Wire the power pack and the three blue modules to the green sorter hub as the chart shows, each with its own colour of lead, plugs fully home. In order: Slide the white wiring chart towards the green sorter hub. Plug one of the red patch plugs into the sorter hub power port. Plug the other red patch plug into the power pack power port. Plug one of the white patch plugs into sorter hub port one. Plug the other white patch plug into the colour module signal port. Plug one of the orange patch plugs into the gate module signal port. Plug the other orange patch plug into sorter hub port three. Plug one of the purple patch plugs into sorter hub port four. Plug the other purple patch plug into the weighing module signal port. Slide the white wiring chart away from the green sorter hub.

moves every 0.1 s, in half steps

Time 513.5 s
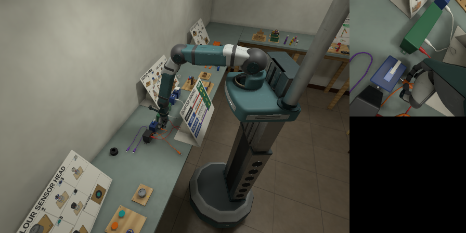C544 R475755474470580448539560569000t519534606i520555607m506545562e507611471

R501500502505490515500
R501500502504492513500
R498500501503496508500
hold
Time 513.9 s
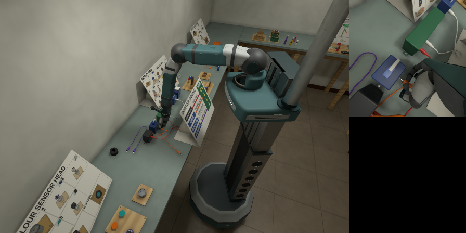C544 R475755475467579449530561573000t519534606i520555607m506545562e507610471

hold
hold
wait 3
R496500501
R495500504
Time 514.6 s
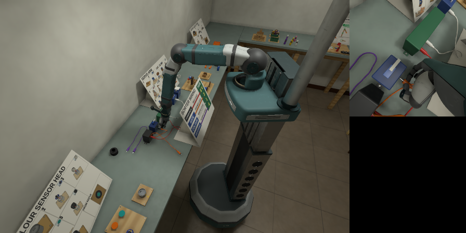C544 R474755475466579449530561573000t519534606i520555607m506545562e507611471

R493500504
R492500503
R494500502
Rt503511496i501488491
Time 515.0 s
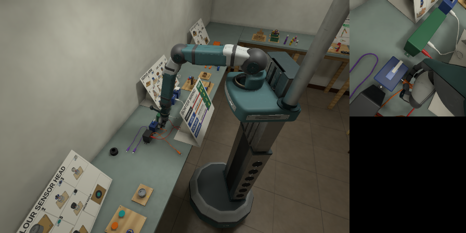C544 R473755475467579449530561573000t519534606i520555607m506545562e507611471

Rt503513495i502486490
Rt503515493i502485488
Rt503518491i503483486
Rt504520490i504482485
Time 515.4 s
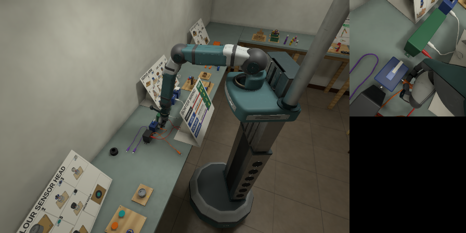C544 R473755475466579449530561574000t519535606i519555607m506545562e507611471

Rt504520489i504481484
hold
R498500501500500500500
hold
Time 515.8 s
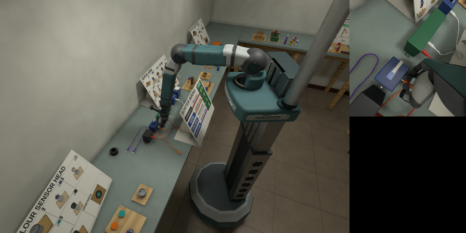C544 R473755475466579449530561574000t519535606i519555607m506545562e507611471

hold
R496502501501500502500
R496502501501500504500
R493500504501500504500
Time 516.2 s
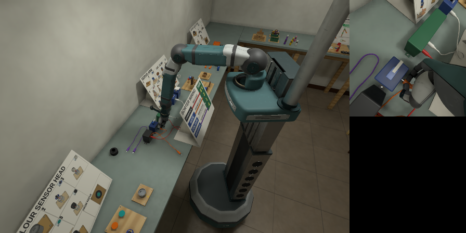C544 R473755475465579449529561574000t519535606i519555607m506545562e507611471

R489500506
R483500506501502502500
R483500506
R480498509
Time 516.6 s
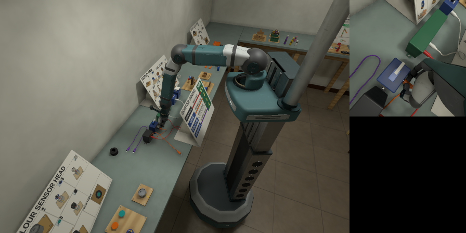C544 R471755476464578449529561574000t518535605i519555607m506545562e507612471

R476498510
hold
hold
R492498503
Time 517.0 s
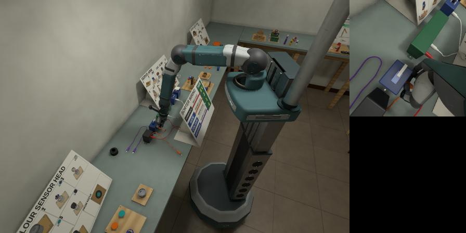C544 R470755476464578450529561574000t517535605i519555607m506545562e507612471

R497500503
R499500503
hold
hold
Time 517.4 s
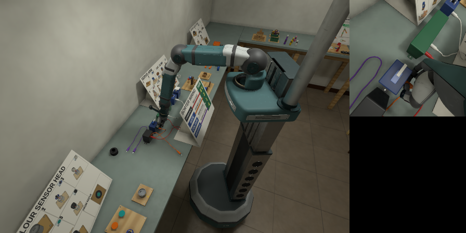C544 R470755476464578450529561574000t518535605i519555607m506545562e507612471

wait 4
R500500500
R502500499
hold
hold
